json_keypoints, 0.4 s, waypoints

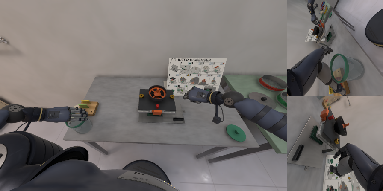R 565 -133 161, 49 11 -86, 6 99 15, 15, tips 15 25 124, 15 68 125, 7 43 74, -10 40 66, -22 39 59. L 257 477 128, 36 8 -93, -36 93 -6, 96, tips 14 27 114, 21 -121 115, 4 -121 116, -12 -122 112, -28 -117 92. Base. Head 17 50. Camera 123 22 656, 61 19 -77, 29 -96 0
{"right": {"points": [506.0, -145.4, 264.8, 563.8, -150.2, 158.3, 565.9, -115.2, 163.8], "thumb": [15.1, 25.2, 124.2], "index": [15.2, 68.1, 125.3], "middle": [6.5, 43.4, 74.3], "ring": [-9.9, 40.1, 65.9], "little": [-21.5, 39.4, 59.2]}, "left": {"points": [214.3, 467.6, 239.4, 236.4, 530.7, 124.1, 277.9, 422.6, 131.2], "thumb": [13.7, 26.8, 114.1], "index": [21.0, -120.8, 114.8], "middle": [4.1, -121.2, 116.1], "ring": [-12.2, -121.6, 111.8], "little": [-28.2, -117.2, 92.2]}, "base": [0.0, 0.0, 0.000], "head": [0.295, 0.879]}

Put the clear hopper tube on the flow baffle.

{"right": {"points": [506.1, -145.4, 264.8, 563.9, -150.3, 158.3, 566.0, -115.1, 163.8], "thumb": [15.3, 25.0, 124.2], "index": [15.2, 67.8, 125.2], "middle": [6.5, 43.5, 74.5], "ring": [-10.0, 39.4, 65.1], "little": [-21.3, 39.4, 59.3]}, "left": {"points": [219.2, 468.8, 214.9, 241.3, 531.9, 99.6, 282.7, 423.8, 106.7], "thumb": [15.3, 26.8, 113.9], "index": [21.1, -120.1, 114.5], "middle": [4.1, -121.2, 116.2], "ring": [-12.2, -121.5, 111.8], "little": [-28.1, -118.2, 91.1]}}
